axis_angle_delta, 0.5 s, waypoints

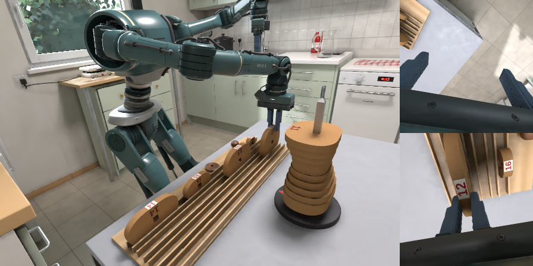R 541 -87 108, 0 0 -100, -92 39 0, 15. L 463 176 342, 0 0 -100, 0 100 0, 110. Base. Camera 517 -852 433, -29 86 -41, 96 28 -8

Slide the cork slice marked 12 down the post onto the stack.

right position: 1.2 -7.6 14.4; rotation: -0.39 -0.92 0.00 33.7; gripper: 0.0
left position: 0.0 0.0 0.0
base: 0.0 0.0 0.0
